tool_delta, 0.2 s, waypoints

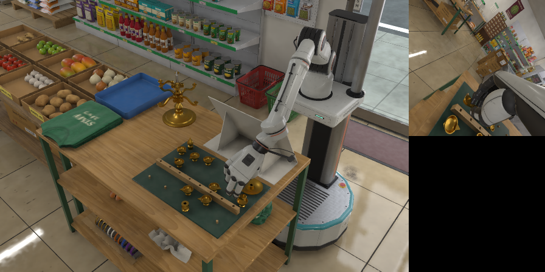R 112 1100 1086, -24 96 16, -65 -4 -76, 2, tips 21 55 176, 33 79 178, 9 79 178, -14 58 81, -31 58 74. Base. Camera 2041, -1 61 79, 100 1 0

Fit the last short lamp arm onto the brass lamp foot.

R452487494500501497498t503526490i498488495m499488494r500502498l500501499 B500500500
